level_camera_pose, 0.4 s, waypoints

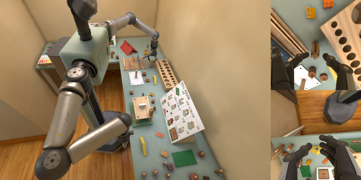R -52 845 266, 0 100 0, -16 0 99, 20, tips 0 -20 145, 23 18 146, 0 18 147, -23 18 146. L 209 932 1190, 0 100 0, 86 0 -52, 37, tips 0 29 144, 23 -101 131, 0 -27 146, -23 -103 129. Base. Camera 1035, 2 78 63, 100 -2 0
R487711317500600500484500599020t500500500i500500500m500500500r500500500 L552733547500600500586500448037t500500500i500500500m500500500r500500500 B500500500

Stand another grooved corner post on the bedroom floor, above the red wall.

R487711317500600500484500599021t500499499m500501500r500499500 L552739547501600500586499448038i500498498m500499500
